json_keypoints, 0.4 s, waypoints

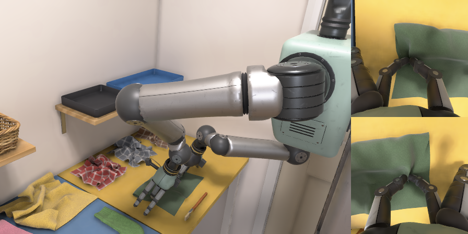R 476 -78 820, 38 0 -93, 0 -100 0, 0, tips 0 -13 146, 23 101 130, 0 4 148, -23 99 132. L 482 101 820, 38 0 -93, 5 -100 3, 0, tips 0 9 146, 23 -100 132, 0 -8 147, -23 -99 133. Base. Camera -24 854 1549, 47 -79 -41, -84 -54 8
{"right": {"points": [430.7, -77.6, 930.9, 476.2, -67.6, 819.9, 476.1, -87.6, 819.8], "thumb": [0.0, -13.2, 146.2], "index": [23.0, 101.4, 130.4], "middle": [0.0, 4.2, 148.2], "ring": [-23.0, 99.4, 132.0]}, "left": {"points": [437.0, 101.3, 931.0, 482.6, 90.8, 820.1, 481.5, 110.8, 819.5], "thumb": [0.0, 8.5, 145.7], "index": [23.0, -99.6, 131.7], "middle": [0.0, -7.6, 147.2], "ring": [-23.0, -98.9, 132.6]}, "base": [0.0, 0.0, 0.000]}

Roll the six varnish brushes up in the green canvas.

{"right": {"points": [432.0, -78.0, 942.0, 477.1, -68.5, 830.8, 477.0, -88.5, 830.9], "thumb": [0.0, 0.8, 140.0], "index": [23.0, 90.8, 138.6], "middle": [0.0, -16.5, 137.4], "ring": [-23.0, 90.1, 138.9]}, "left": {"points": [438.7, 101.2, 942.5, 484.2, 91.0, 831.5, 483.1, 110.9, 831.0], "thumb": [0.0, -5.2, 139.8], "index": [23.0, -90.0, 139.3], "middle": [0.0, 10.9, 138.2], "ring": [-23.0, -87.3, 140.5]}, "base": [0.1, 0.1, 0.000]}
